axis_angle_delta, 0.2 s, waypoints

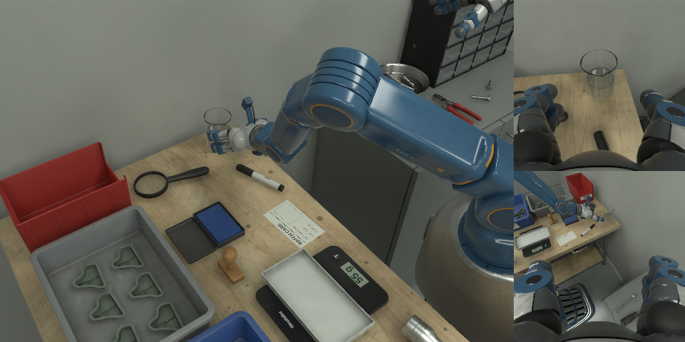R 391 -84 376, 40 70 -59, 85 -53 -5, 115, tips 0 -72 116, 15 70 117, -15 70 117. L 609 334 106, 88 -3 -47, -3 -100 0, 100, tips 0 62 116, 15 -60 118, -15 -60 118. Camera -191 842 874, 59 -42 -69, -58 -82 0

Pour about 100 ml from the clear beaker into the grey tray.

right position: 0.0 0.0 0.0
left position: 0.7 0.0 -0.3; gripper: 9.3; thumb: 0.0 -0.5 0.0; index: 0.0 0.4 0.0; middle: 0.0 0.4 0.0
